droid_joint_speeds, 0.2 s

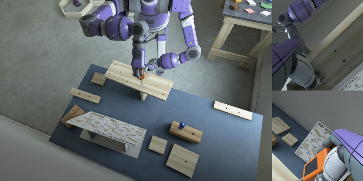R joints 133 22 -82 101 70 -94 82, 535 5 384, 3 4 -100, 100 -8 3, 34, tips 0 20 122, 19 66 124, 5 71 125, -10 74 122. L joints 68 27 -103 99 -96 -85 110, 460 -28 172, 97 -26 1, 6 17 -98, 12, tips 16 -32 125, 21 -60 125, 5 -58 125, -12 -55 121. Torso joints 421. Base. Camera 1005 95 1194, -40 -12 -91, -12 99 -8

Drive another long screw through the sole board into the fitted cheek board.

[-0.02, 0.00, -0.01, 0.02, -0.02, 0.01, 0.02, 0.81, 0.000, 0.000, 0.000, 0.000, 0.000, 0.000, 0.000, 0.000, 0.000, 0.000, 0.000, 0.000, 0.00, 0.00, 0.00, 0.00, 0.00, 0.00, 0.00, 1.00, 0.000, 0.000, 0.000, 0.000, 0.000, 0.000, 0.000, 0.000, 0.000, 0.000, 0.000, 0.000, 0.000, 0.000, 0.000, 0.00]
